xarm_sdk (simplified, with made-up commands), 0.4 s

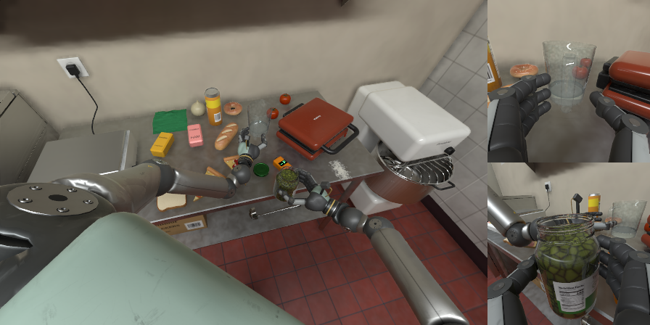R 562 105 887, 15 99 -3, 99 -15 0, 76, tips 0 -48 145, 23 45 147, 0 46 146, -23 46 146. L 736 338 871, 96 27 -5, 27 -96 -1, 55, tips 0 39 145, 23 -33 147, 0 -33 146, -23 -33 147. Camera 123 39 1522, 54 31 -78, 50 -87 0
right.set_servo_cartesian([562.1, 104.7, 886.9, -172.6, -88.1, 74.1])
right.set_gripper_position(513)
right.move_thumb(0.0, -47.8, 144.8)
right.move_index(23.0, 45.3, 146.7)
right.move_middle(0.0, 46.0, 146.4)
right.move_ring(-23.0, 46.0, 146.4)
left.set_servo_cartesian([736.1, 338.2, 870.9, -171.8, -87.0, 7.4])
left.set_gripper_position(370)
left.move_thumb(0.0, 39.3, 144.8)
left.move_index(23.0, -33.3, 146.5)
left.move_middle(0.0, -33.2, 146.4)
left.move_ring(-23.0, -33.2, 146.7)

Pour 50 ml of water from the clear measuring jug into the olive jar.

right.set_servo_cartesian([561.8, 104.6, 889.7, -174.2, -88.2, 75.7])
right.set_gripper_position(415)
right.move_thumb(0.0, -12.1, 137.2)
right.move_index(23.0, 25.0, 144.6)
right.move_middle(0.0, 25.5, 144.4)
right.move_ring(-23.0, 25.6, 144.4)
left.set_servo_cartesian([757.7, 343.9, 866.6, -173.4, -86.9, 9.5])
left.set_gripper_position(254)
left.move_thumb(0.0, 26.4, 143.4)
left.move_index(23.0, -23.3, 145.6)
left.move_middle(0.0, -23.6, 145.5)
left.move_ring(-23.0, -23.2, 145.7)
